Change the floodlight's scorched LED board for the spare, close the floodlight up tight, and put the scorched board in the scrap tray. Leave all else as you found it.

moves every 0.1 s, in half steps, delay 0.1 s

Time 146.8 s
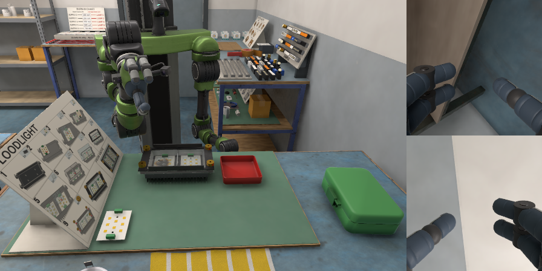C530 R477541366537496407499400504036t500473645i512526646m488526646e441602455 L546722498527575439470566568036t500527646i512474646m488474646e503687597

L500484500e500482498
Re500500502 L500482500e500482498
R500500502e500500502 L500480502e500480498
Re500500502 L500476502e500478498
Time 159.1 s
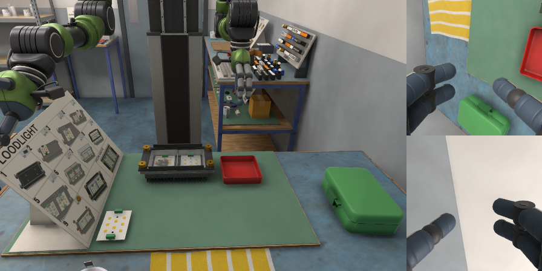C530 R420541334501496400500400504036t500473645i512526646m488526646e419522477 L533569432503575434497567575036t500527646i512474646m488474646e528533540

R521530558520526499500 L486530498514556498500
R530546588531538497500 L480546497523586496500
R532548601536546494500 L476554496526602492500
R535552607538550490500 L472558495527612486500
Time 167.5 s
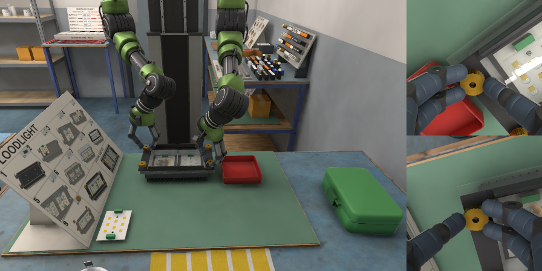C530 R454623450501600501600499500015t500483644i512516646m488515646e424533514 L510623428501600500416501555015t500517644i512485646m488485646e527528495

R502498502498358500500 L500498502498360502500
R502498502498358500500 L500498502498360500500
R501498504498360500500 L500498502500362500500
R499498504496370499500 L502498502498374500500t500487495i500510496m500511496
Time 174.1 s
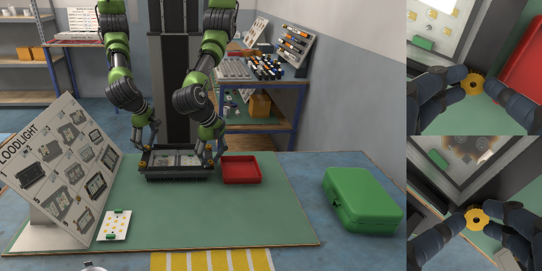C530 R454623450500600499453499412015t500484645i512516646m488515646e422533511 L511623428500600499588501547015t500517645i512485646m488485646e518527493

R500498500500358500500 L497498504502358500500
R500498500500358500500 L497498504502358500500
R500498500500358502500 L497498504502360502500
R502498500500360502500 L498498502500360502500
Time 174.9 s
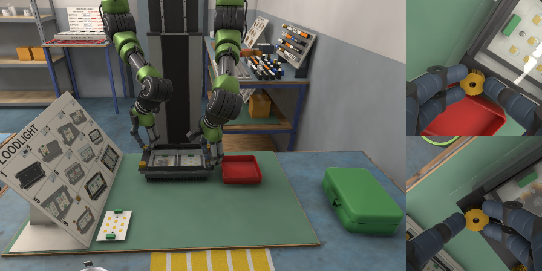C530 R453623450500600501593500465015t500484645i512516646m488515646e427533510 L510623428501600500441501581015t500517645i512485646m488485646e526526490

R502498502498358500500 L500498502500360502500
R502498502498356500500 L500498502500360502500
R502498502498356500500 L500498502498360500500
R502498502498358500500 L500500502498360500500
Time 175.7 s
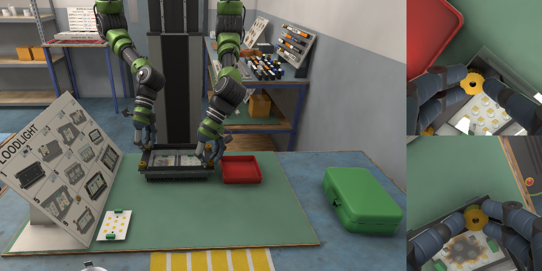C530 R454623449499600501525499597015t500483645i512516646m488515646e413533531 L510623427500600501426501433015t500517645i512485646m488485646e528533518

R499498504496450497500 L500500502498452500500
hold
R499498504498494498500
hold
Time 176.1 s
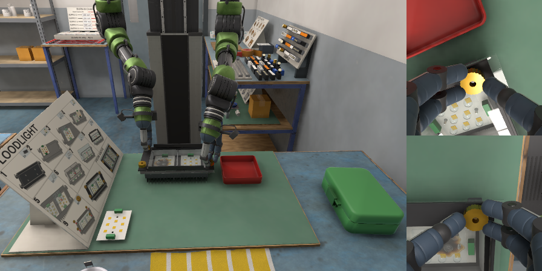C530 R454623449499600500487500599015t500483645i512516646m488515646e411533535 L510623427499600500456500410015t500517645i512485646m488485646e528534522

L499500504500500498500
Lm500511495
hold
hold
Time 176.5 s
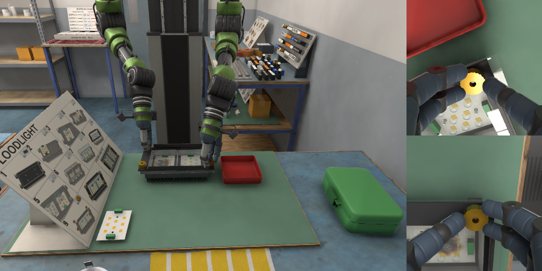C530 R454623449499600501486499599015t500483645i512516646m488515646e411533535 L510623427500600500456500410015t500517645i512485646m488485646e528534522

R501494504t500508497i500494498m500495498 L500494502t500493497i500506498m500505498
R501490504498502500500t500499500i500499500m500499500 L500490502500502500500t500499500i500501500m500500501
R501484504498516500500t500499500i500502500m500502500 L500484502500514500500t500501500i500498500m500498500
R502478502498534498500t500498500i500503500m500503500 L500478502500534500500t500502500i500497500m500497500
R502480502500566498500t500497500i500504500m500504500 L499480504500566500500t500503500i500497500m500496500
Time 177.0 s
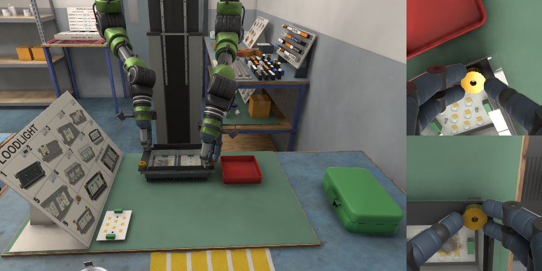C530 R454622450499600500489500599018t500481645i512516646m488516647e411533535 L510622427500600500454500411017t500518645i512484647m488484647e528534523

R500486500500592500500t500498500i500504500m500505500 L500486502500594500500i500495500m500496500
R500492498500616500500t500498500 L500492500500616502500t500503500m500497500
R501494496498628502500 L498496498500628502500
R500498498498634502500t500499500i500501500 L498498498500634502500
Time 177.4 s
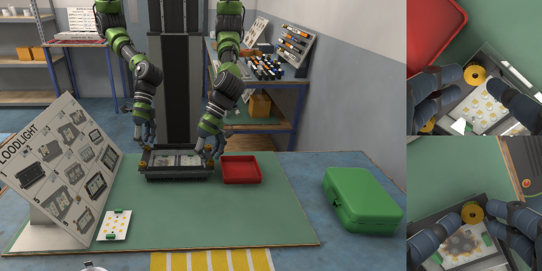C530 R454619450500600501537499593024t500479645i512520646m488520647e412533531 L510619428501600501417501444024t500521645i512480647m488480646e528533518

R500498502500636502500 L500498500500636502500
R499498504500636500500 L499498504500636500500
R499498504502636500500 L499496504500636500500
R499498504502636500500 L499496504502636500500
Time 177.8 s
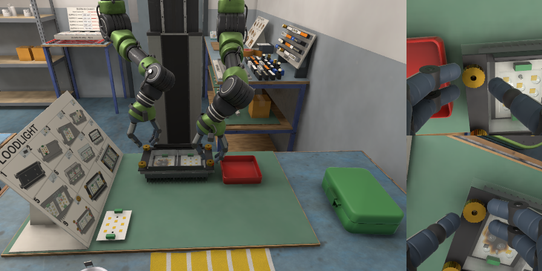C530 R454619450501600499593500536026t500478645i512521646m488521647e420534521 L510619427500600499402500522026t500522645i512478647m488479646e528531504

R499498504502636500500 L500498502502636498500
R500498502502636500500 L500498502502638498500
R502498502502636500500 L499498504502638498500
R500498502502636500500 L499496504502636498500
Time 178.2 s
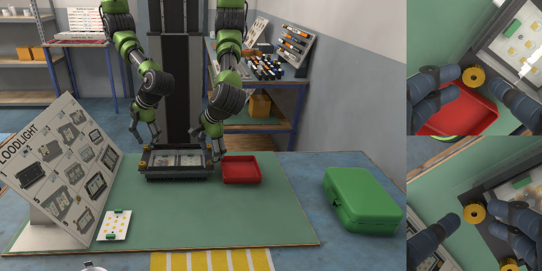C530 R454619450501600499589499455026t500478645i512521646m488521647e426533511 L511619428500600499451501587026t500522645i512478647m488479646e525526491

R499498504502636500500 L499498504500636498500
R499498504502636500500 L499498504500636500500
R499498504500636500500 L500498502500636500500
R500498502500638500500 L502498502500636498500
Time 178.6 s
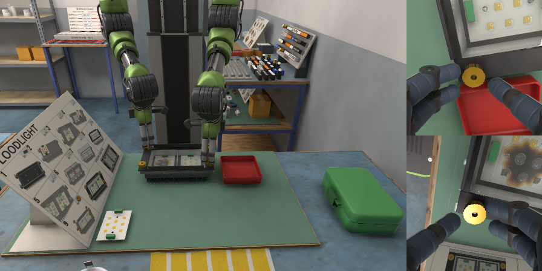C530 R454619450500600500527500404026t500478645i512521646m488521647e425532507 L511619428500600499531501595026t500522645i512478647m488479646e520524488

R502500502500638500500 L502498502500636498500
R502500502500636500500 L502498502500636498500
R502498502500636498500 L502498502500636498500
R500498502500636498500 L502498502500636500500
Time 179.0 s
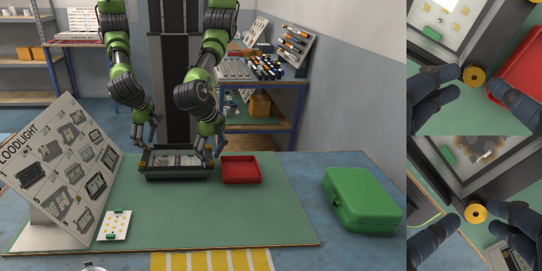C530 R454619450499600500447499415026t500478645i512521646m488521647e421533513 L511619427499600500591501541026t500522645i512478647m488479646e518528496

R500498502500636498500 L500498502500636500500
R500502502500636500500 L500500502498636500500
R502504502498634500500 L500504502498636500500
R502512502498604500500 L502514502498604500500
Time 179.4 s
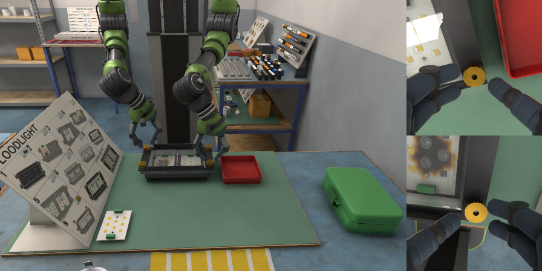C530 R454619450500600501402500482026t500478645i512521646m488521647e418534525 L511619427499600501592501460026t500522645i512478647m488479646e522532510

R502522502498558500500 L502522500498558500500
R500522500 L500522500
R498516500
hold
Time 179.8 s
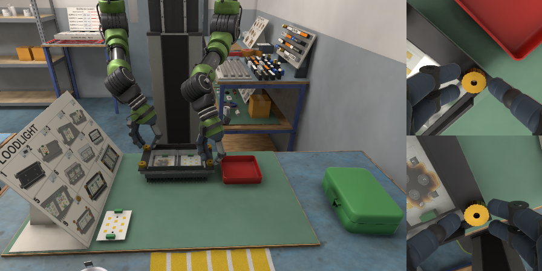C530 R455622450500600501404500528026t500478645i512521646m488521647e416534531 L511622428500600501564500423026t500522645i512478647m488479646e524533516

hold
L501500504
hold
hold
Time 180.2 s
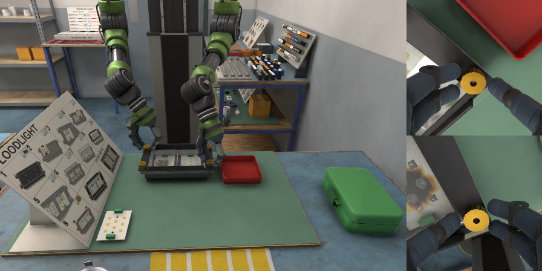C530 R454623450500600500404500528026t500478645i512521646m488521647e416534531 L511623427500600500564500423026t500522645i512478647m488479646e525533516

hold
L500500500
L500500500
hold
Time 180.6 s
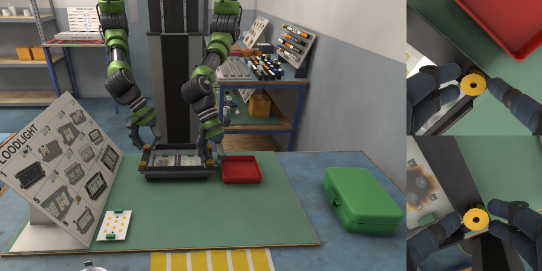C530 R454623450500600500404500528026t500478645i512521646m488521647e416534531 L511623427500600500564500424026t500522645i512478647m488479646e524533516

hold
Rt500501500i500499500m500498500 Li500502500m500501500
Rt500504500i500496500m500495500 Lt500496500i500505500m500504500
hold
Rt500504500i500496500m500495500 Li500505500m500504500
Rt500501500i500499500m500499500 Lt500496500m500504500
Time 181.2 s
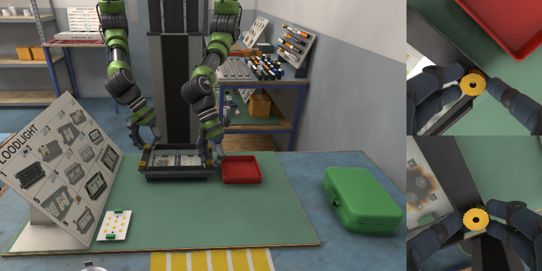C530 R454623450500600500404500528020t500481645i512519646m488518647e416534531 L511623427500600500564500424021t500520645i512482647m488482646e524533516

Rt500506497i500495498m500495498 Lt500497499i500503499m500502499
Rt500512495i500491496m500491496 Lt500491497i500507497m500506498
Rt500515494i500488496m500489496 Lt500486494i500512495m500511496
Rm500490496 Lt500486494
R500498502500466500500 L500498502500466500500t500486494i500512496m500511496
R499498504500420500500m500489496 L499498504500420500500
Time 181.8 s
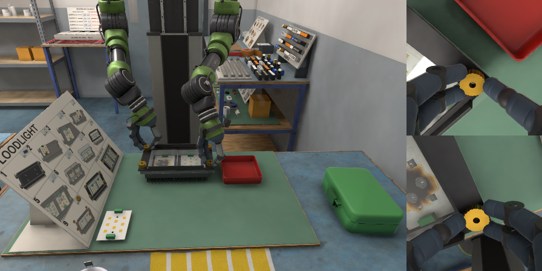C530 R454623450500600500404500528015t500483644i512517646m488515646e416534531 L511623427500600500564500424015t500517644i512485646m488484646e524533516

R497498504500382500500i500489496 L499498504500382500500t500489496i500510497m500509497
R498498502500364498500m500491497 L499498504500366500500t500487495m500509497
R498498502500360498500 L500498502500360498500t500486494i500511496m500510496
R498496500502360498500 L499498504500358498500
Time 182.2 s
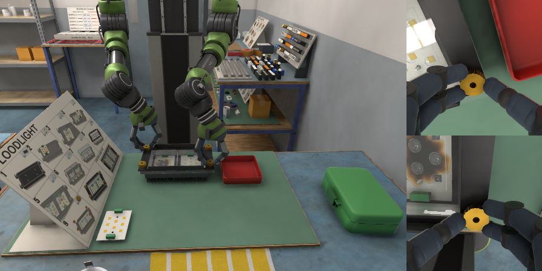C530 R454623450499600500405499470015t500483644i512517646m488514646e418534523 L511623427499600500596501472015t500517644i512485646m488485646e521531506

R500496500502360500500 L499496504500358498500
R500496500502358500500 L499498504502358500500m500509497
R500496500500358500500 L498498502502360500500
R500498500500358500500 L498496502502360500500
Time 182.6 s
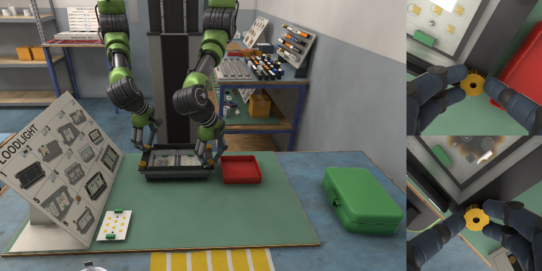C530 R454623450500600499460500408015t500483644i512517646m488514646e422533510 L511623428500600499584501554015t500517644i512485646m488485646e518526492

R500498500502360500500 L498496502502360500500
R502496500502358502500 L498496502502358502500
R502496500500358502500 L498498502500358502500
R502498500500358502500 L498498502500358502500
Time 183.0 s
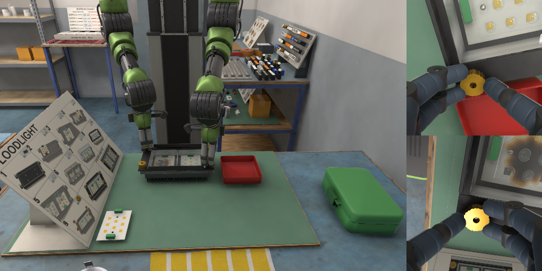C530 R453623450501600500543500410015t500483644i512517646m488514646e427532506 L511623428501600499515500599015t500517644i512485646m488485646e521522484

R502498500500358500500 L498498500500360502500
R502498500500358500500 L498496500500360502500
R502498502500358500500 L498498500500360502500t500488496i500509497m500508497
R502498502498358502500 L498498500500360502500t500486495i500510496m500510496
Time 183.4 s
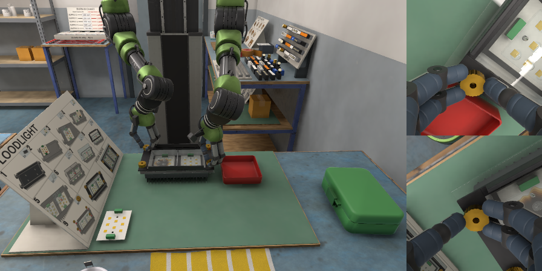C530 R453623450501600500596499473015t500483644i512516646m488514646e426533511 L510623428501600500435501576015t500517644i512486646m488485646e526526491

R502498502498358502500 L500498500500360502500
R502498502498358500500 L500498500500360500500
R501498504498356500500 L500498500500360500500
R501498504498358500500 L500498500498360500500
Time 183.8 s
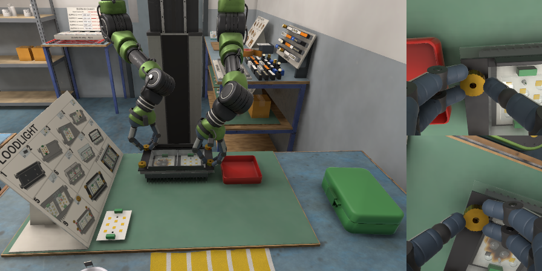C530 R454623449500600501584499555015t500483644i512516646m488514646e419534522 L510623427501600501400501500015t500517644i512486646m488485646e528531506

R501498504498366500500 L500498502498368502500
R501498504498380500500 L502498502496382499500
R501498504498396498500 L502498502498398500500
R499498504496428497500 L500498502498430500500
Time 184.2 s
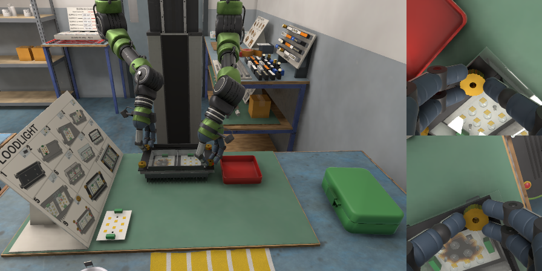C530 R454623449499600501518499598015t500483644i512516646m488514646e412533532 L510623427500600501431501428015t500517644i512485646m488485646e528534519

L500498500498464502500
L500498502498488500500
hold
R499498504500498500500 Lt500488496i500510497m500509497
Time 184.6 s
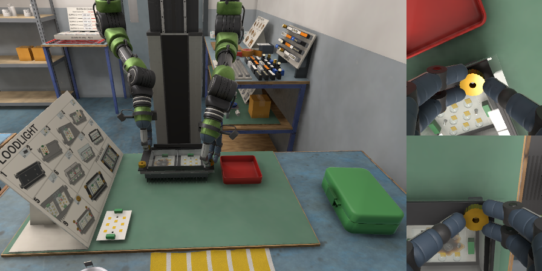C530 R454623449500600500487500599015t500483644i512516646m488514646e411533535 L510623427499600500456500410015t500517644i512485646m488485646e528534522

Lt500491497i500507498m500506498
hold
Li500508497
hold
hold
L500496502
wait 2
R499494504t500511496i500491497m500493498 L500494502t500492498i500506498m500506498
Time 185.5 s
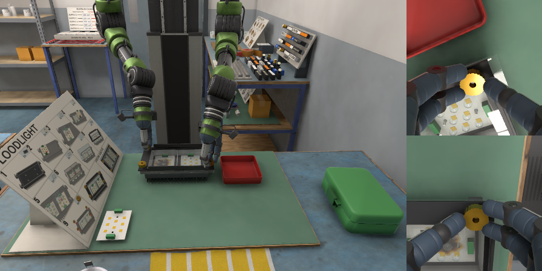C530 R454623449500600500486500599015t500483644i512516646m488514646e411533535 L510623427500600500456500410016t500517644i512485646m488485646e528534522

R499490504500504500500t500504499i500497499m500497499 L500488502500502500500t500497499i500502499m500502499
R499484504500516500500t500499500i500501500m500501500 L500482502500514500500t500501500i500499500m500499500
R499478504500534500500t500498500i500502500m500502500 L500478502500534500500t500502500i500498500m500498500
R499478504500566500500t500498500i500503500m500503500 L499480504500566500500t500503500i500497500m500497500
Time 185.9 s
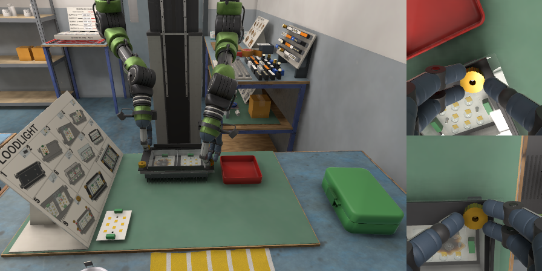C530 R454622450500600501491499600018t500481645i512517646m488515646e411533535 L510621427500600501452501412017t500518645i512484646m488484646e528534523

R500486502498594500500t500498500m500504500 L499488504500594500500i500495500m500496500
R500492498498616500500t500498500i500503500m500504500 L498492500500616502500t500502500m500496500
R501496496498628502500t500498500m500504500 L498496500500628502500t500502500
R500498498500634502500 L500498498500634502500
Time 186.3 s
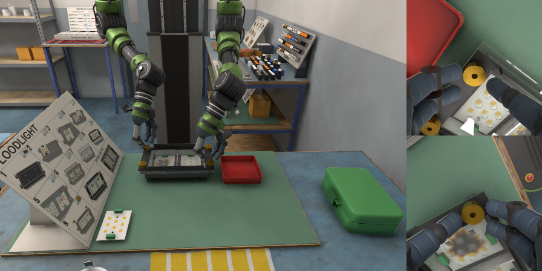C530 R454619450501600500546499589023t500479645i512520646m488519646e412533531 L510619428501600500412501452024t500521645i512479646m488480646e528533518

R500498500500636502500 L500498502500636502500
R501498504500636500500 L500498502502636500500
R501498504500636500500 L499498504502636500500
R499498504502636500500 L499498504502636500500
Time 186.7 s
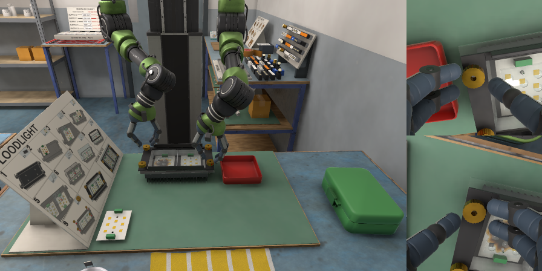C530 R454619450501600499597500526026t500478645i512521646m488521646e420534521 L510619427500600499405501532026t500522645i512479646m488479646e528531504

R500498502502636500500 L499498504502636500500
R500498502502636500500 L499498504502638498500
R499498504502636500500 L500496502500638498500
R499498504502636500500 L499496504500636498500
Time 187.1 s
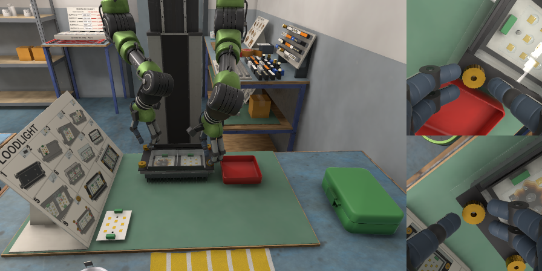C530 R454619450500600499584499446026t500478645i512521646m488521646e426533511 L510619428500600499460500592026t500522645i512479646m488479646e525526491

R499498504502636500500 L499498504500636500500
R500498502500636500500 L499498504500636498500
R500498502500636500500 L500498502502636498500
R500498502500636500500 L500498502500636498500
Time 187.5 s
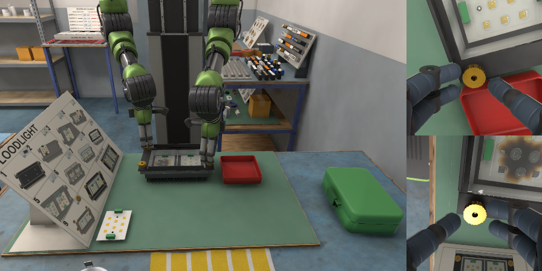C530 R454619450500600499517500401026t500478645i512521646m488521646e426532507 L511619428500600499541501591026t500522645i512479646m488479646e520524488

R502498502500638498500 L502498502500636498500
R501500504500638498500 L502498502500636500500
R501500504500636498500 L502498502500636498500
R500498502500636500500 L502498502500636500500
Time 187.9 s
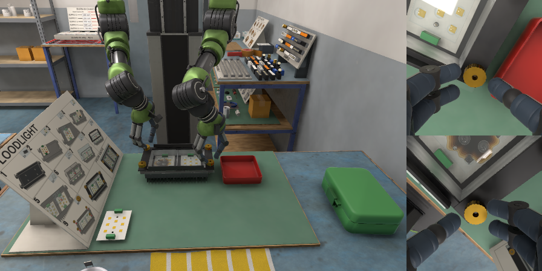C530 R454619450500600500438500421026t500478645i512521646m488521646e421533513 L511619427499600500595501531026t500522645i512479646m488479646e518528496

R500498502500636500500 L502498502498636500500
R500500502500636500500 L502500502498636500500
R500504502498634500500 L500504502498636500500
R502512500498602500500 L500512502498604500500
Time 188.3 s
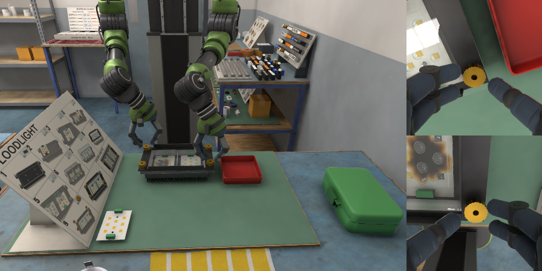C530 R454619450500600501400500492026t500478645i512521646m488521646e418534525 L511619427499600501587501451026t500522645i512479646m488479646e522532510

R502522502498558500500 L500522500498558500500
R500522500 L500522500
hold
R500504500498500500500
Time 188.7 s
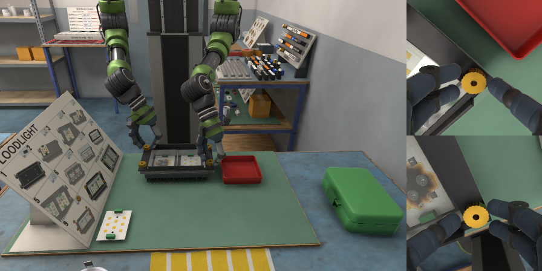C530 R454623450500600501404500528026t500478645i512521646m488521646e416534531 L511622427500600500564500423026t500522645i512479646m488479646e524533516

hold
hold
R499498504
hold
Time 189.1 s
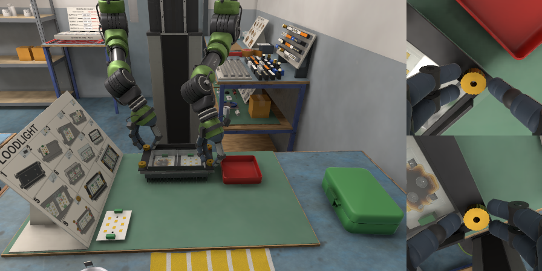C530 R454623450500600500404500528026t500478645i512521646m488521646e416534532 L511623427500600500564500423026t500522645i512479646m488479646e525533516

Rt500504500i500496500m500496500 Lt500496500i500505500m500504500
R500500500
Rm500496500
Rt500504500i500496500m500496500 Lt500502500i500504500m500504500
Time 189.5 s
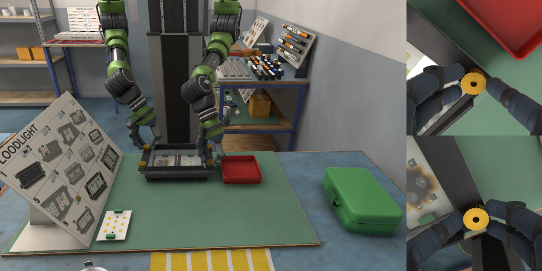C530 R454623450500600500404500528020t500481645i512518646m488518646e416534532 L511623427500600500564500423021t500520645i512482646m488482646e524533516

Rt500502499i500498499m500498499 Lt500498499i500502499m500501500
Rt500506497i500495498m500496498 Lt500493498i500505498m500504499
Rt500510496i500492497m500493497
Li500505499
R500498502500486500500i500492497m500493498 L500500502500486500500t500493498i500506498m500504499
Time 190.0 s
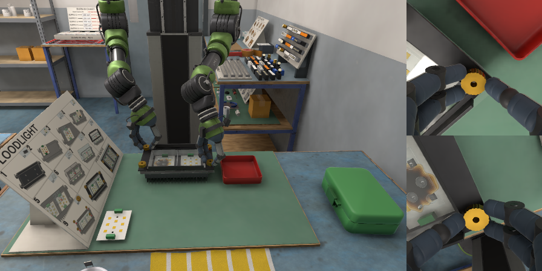C530 R454623450500600500404500528016t500483644i512517646m488516645e416534532 L511623427500600500564500424017t500519645i512484646m488484646e525533516

R498498502500444500500t500510496i500491497 L499500504500444500500t500492497i500507498m500505498
R498498502500400500500 L499500504500400500500t500490497i500508497m500506498
R498498502500370500500t500511496i500491497 L500498502500372500500
R498498502500360500500t500512495i500489496m500492497 L500498502500362500500t500488495i500508497m500507497
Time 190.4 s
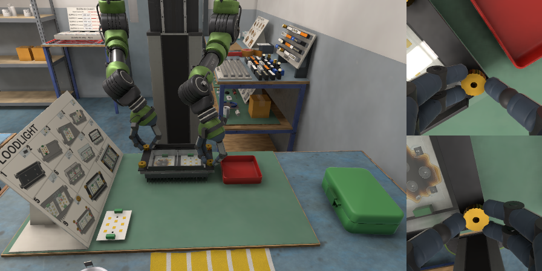C530 R454623450500600500400500501015t500483644i512517646m488515645e417534527 L511623427499600500583501444016t500518645i512485646m488485646e523532512

R498498502502358498500t500513495 L500498502500358498500t500486495i500509497m500508497
R500498502502360498500 L499498504500358498500i500510497m500509497
R500498500502360500500 L497498504502358498500t500486495
R500496500502358500500 L498498502502358500500
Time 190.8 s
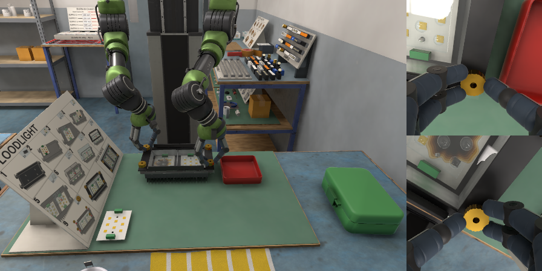C530 R454623450500600499433500425015t500484644i512517646m488515645e421534514 L511623428500600499597501525015t500518644i512485646m488485645e518528497

R500496500502358500500 L500498502502358500500
R500498500502358500500 L500498502502358500500
R502498500500358500500 L498498502502358500500
R502498500500358502500 L498498502502358502500
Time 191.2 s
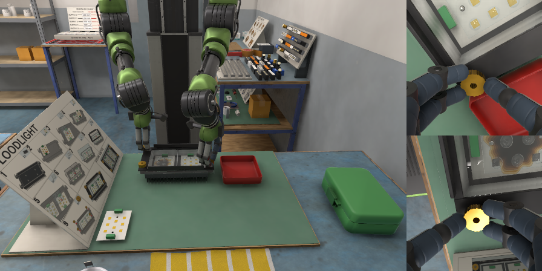C530 R454623450500600500512500401015t500484644i512516646m488515645e425532506 L511623428501600499545501589015t500518644i512486646m488485645e519523485

R502496500500358502500 L498498502500360502500
R502496502500358502500 L500498502500360502500
R502498502500358500500 L500498502500360502500
R502498502500358500500 L498498502500360502500
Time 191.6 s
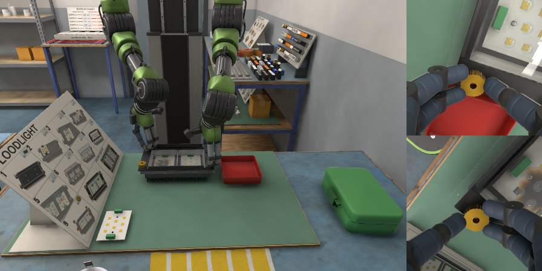C530 R453623450501600500583499444015t500484644i512516646m488515645e427532508 L510623428501600500462501593015t500517644i512486646m488485646e524524487

R502498502500358498500 L498498502498360500500
R502498502500358498500 L498498502498360498500
R502498502501358496500 L498498502499358496500
R502498502501356496500 L500498502499358496500
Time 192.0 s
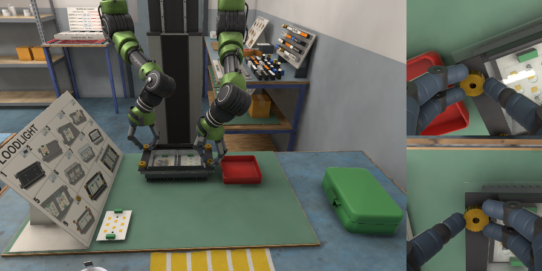C530 R454623450502600501597498525015t500484644i512516646m488515645e422534518 L510623427502600500405502532015t500517644i512486646m488485646e528530500

R502498502503356494500 L500500502501360494500
R501498504503360496500 L500500502501364494500
R501498504503372496500 L500498502501374496500
R501498504503382496500 L500498502501384496500
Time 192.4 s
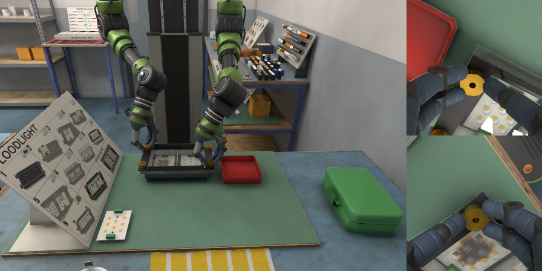C530 R454623449502600506544494590015t500483644i512516646m488515645e415534528 L510623427504600504414506450015t500517644i512485646m488485646e528533514

R500496502500412498500 L500496502500414498500
R500492502498448498500 L500492502498450498500
R499492504
R499494504
